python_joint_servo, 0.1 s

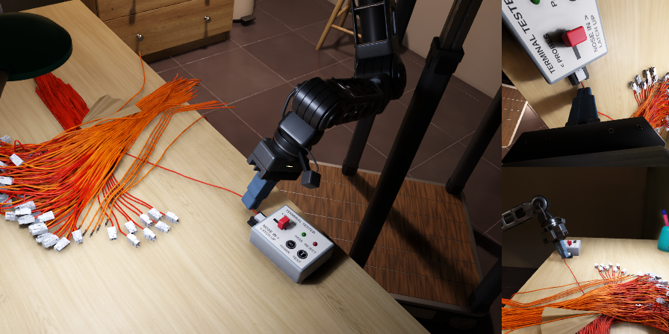R joints -130 33 60 100 -43 -90 108, 411 564 24, 37 25 -90, 68 59 44, 1. Torso joints 304. Camera 388 1179 697, 4 -72 -69, -98 -15 10
arm.servo_j([-2.272, 0.581, 1.049, 1.745, -0.751, -1.578, 1.882])
arm.gripper.move(0.001)
torso.move(0.304)

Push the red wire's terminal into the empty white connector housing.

arm.servo_j([-2.272, 0.581, 1.049, 1.745, -0.750, -1.578, 1.882])
arm.gripper.move(0.000)
